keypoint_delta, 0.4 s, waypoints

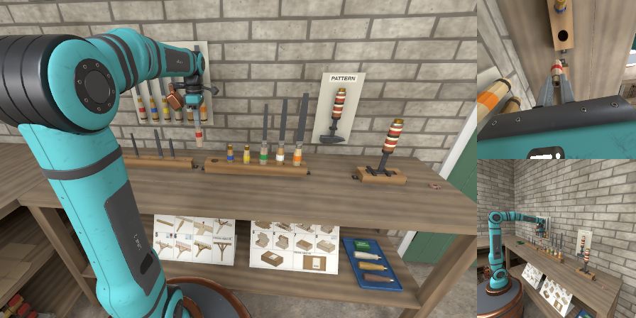R -173 301 841, -1 100 0, -3 0 -100, 15. Camera 507, -1 49 87, 100 1 0

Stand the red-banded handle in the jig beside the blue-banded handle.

R564533464504500485502499515
